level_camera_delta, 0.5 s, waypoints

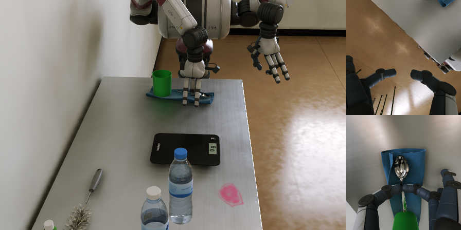R 78 829 1560, 1 100 0, -23 1 -97, 0, tips 0 -11 129, 23 86 141, 0 5 130, -23 85 142. L 342 741 1567, -1 100 1, -52 -1 85, 27, tips 0 23 129, 23 -102 129, 0 -22 130, -23 -103 129. Camera 1748, -1 51 86, 100 1 0

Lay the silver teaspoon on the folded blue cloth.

R499505502500500501500t500502499i500500500m500496497r500500500 L500500500500500500501t500500500i500500500m500500500r500500500
